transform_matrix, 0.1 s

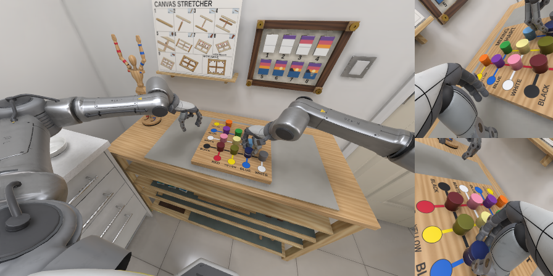R 603 -19 78, 2 2 -100, 77 64 3, 31, tips 14 23 135, 26 70 136, 7 71 135, -11 46 60. L 634 265 115, 2 -1 -100, -82 58 -2, 56, tips 13 -14 134, 26 -87 136, 7 -87 136, -11 -43 71. Base. Camera 136 26 530, 71 22 -67, 30 -95 0
right matrix: -0.640 0.769 0.018 0.603 0.769 0.639 0.019 -0.019 0.004 0.026 -1.000 0.078; gripper: 0.031; thumb: 0.014 0.023 0.135; index: 0.026 0.070 0.136; middle: 0.007 0.071 0.135; ring: -0.011 0.046 0.060
left matrix: -0.576 -0.817 0.019 0.634 -0.818 0.575 -0.014 0.265 0.001 -0.024 -1.000 0.115; gripper: 0.056; thumb: 0.013 -0.014 0.134; index: 0.026 -0.087 0.136; middle: 0.007 -0.087 0.136; ring: -0.011 -0.043 0.071
base: 0.000 0.000 0.000

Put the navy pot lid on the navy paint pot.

right matrix: -0.639 0.769 0.018 0.603 0.769 0.639 0.019 -0.019 0.003 0.026 -1.000 0.073; gripper: 0.016; thumb: 0.014 0.037 0.132; index: 0.025 0.061 0.134; middle: 0.007 0.067 0.133
left matrix: -0.576 -0.817 0.019 0.634 -0.818 0.576 -0.014 0.265 0.001 -0.024 -1.000 0.115; index: 0.025 -0.087 0.136; ring: -0.011 -0.044 0.071
